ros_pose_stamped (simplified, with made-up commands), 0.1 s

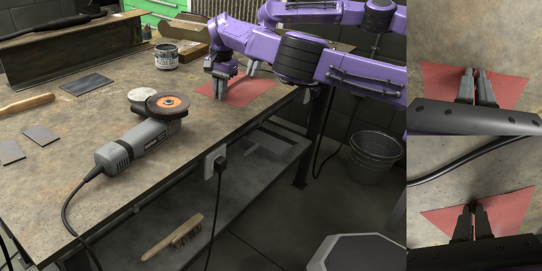R 655 17 878, 1 38 -93, -100 2 0, 10. L 637 224 874, 0 0 -100, 100 7 0, 10. Camera 78 936 1350, 54 -61 -58, -75 -67 1
right_pose: {position: {x: 0.6547, y: 0.0174, z: 0.8779}, orientation: {x: -0.688, y: 0.700, z: 0.134, w: 0.137}}
right_gripper: {position: 0.0102}
left_pose: {position: {x: 0.6369, y: 0.2241, z: 0.8738}, orientation: {x: 0.682, y: 0.732, z: -0.001, w: 0.002}}
left_gripper: {position: 0.0100}

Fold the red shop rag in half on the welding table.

right_pose: {position: {x: 0.6557, y: 0.0208, z: 0.8737}, orientation: {x: -0.688, y: 0.700, z: 0.134, w: 0.137}}
right_gripper: {position: 0.0052}
left_pose: {position: {x: 0.6379, y: 0.2275, z: 0.8696}, orientation: {x: 0.682, y: 0.732, z: -0.001, w: 0.002}}
left_gripper: {position: 0.0046}
